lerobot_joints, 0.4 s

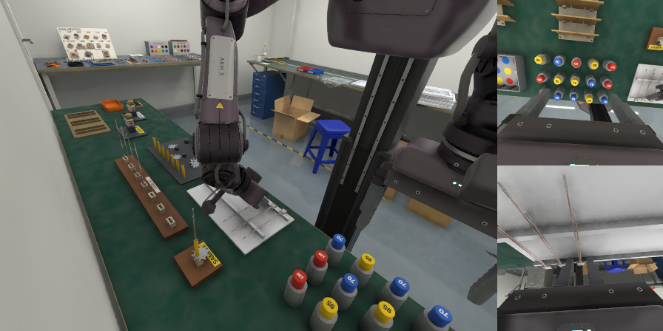R joints 67 3 -125 54 -72 34 -39, 326 -85 20, -65 0 -76, 0 -100 0, 23. L joints 100 56 -116 117 -72 -3 149, 406 240 216, 0 0 -100, 0 -100 0, 110. Torso joints 874. Base. Camera 673 229 430, -57 -61 -54, -75 65 6
{"right_j1.pos": 67.2, "right_j2.pos": 3.4, "right_j3.pos": -125.4, "right_j4.pos": 53.9, "right_j5.pos": -71.8, "right_j6.pos": 34.1, "right_j7.pos": -39.3, "right_grip.pos": 21, "left_j1.pos": 99.8, "left_j2.pos": 56.3, "left_j3.pos": -115.7, "left_j4.pos": 116.6, "left_j5.pos": -71.8, "left_j6.pos": -3.0, "left_j7.pos": 148.7, "left_grip.pos": 100, "t1.pos": 874.2, "forward.pos": 0.0, "left.pos": 0.0, "turn_left.pos": 0.0}

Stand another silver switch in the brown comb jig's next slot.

{"right_j1.pos": 66.9, "right_j2.pos": 3.2, "right_j3.pos": -125.6, "right_j4.pos": 53.4, "right_j5.pos": -71.6, "right_j6.pos": 34.2, "right_j7.pos": -39.4, "right_grip.pos": 8, "left_j1.pos": 99.8, "left_j2.pos": 56.3, "left_j3.pos": -115.7, "left_j4.pos": 116.6, "left_j5.pos": -71.8, "left_j6.pos": -2.9, "left_j7.pos": 148.7, "left_grip.pos": 100, "t1.pos": 874.2, "forward.pos": 0.0, "left.pos": 0.0, "turn_left.pos": 0.0}
